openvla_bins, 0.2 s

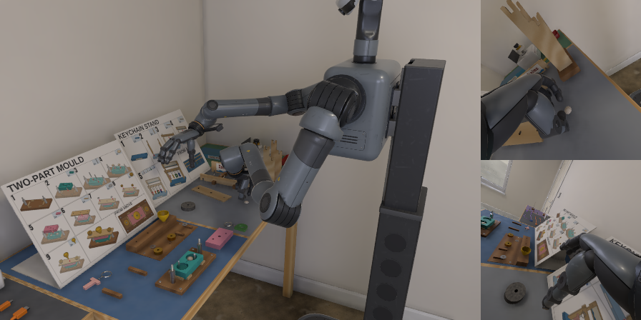R -223 9 1425, -17 98 -2, -72 -14 -68, 96, tips 17 -13 122, 29 106 123, 6 107 125, -18 107 121. L 19 140 1468, 0 93 36, -33 34 -88, 9, tips 17 -29 108, 26 -64 109, 6 -43 74, -13 -40 66. Camera 682, 1 -93 -36

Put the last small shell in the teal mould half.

128 128 128 128 128 128 255 128 128 128 128 128 128 128 128 128 128 128 128 128 132 130 128 128 128 23 128 128 128 128 128 128 128 128 128 128 128 128
